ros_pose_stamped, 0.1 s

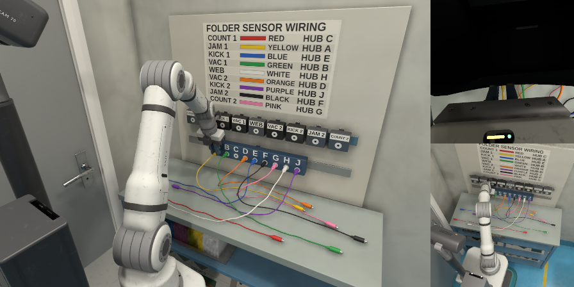R 626 192 133, 32 3 -95, 9 -100 0, 13. Base. Camera -228 -434 671, 73 53 -43, 58 -82 -3
pose: {position: {x: 0.6262, y: 0.1923, z: 0.1327}, orientation: {x: -0.986, y: -0.045, z: -0.161, w: 0.008}}
gripper: {position: 0.0135}
base: {forward: 0.0000, left: 0.0000, turn_left: 0.000}

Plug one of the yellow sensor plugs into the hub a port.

pose: {position: {x: 0.6369, y: 0.1934, z: 0.1325}, orientation: {x: -0.984, y: -0.049, z: -0.171, w: 0.012}}
gripper: {position: 0.0005}
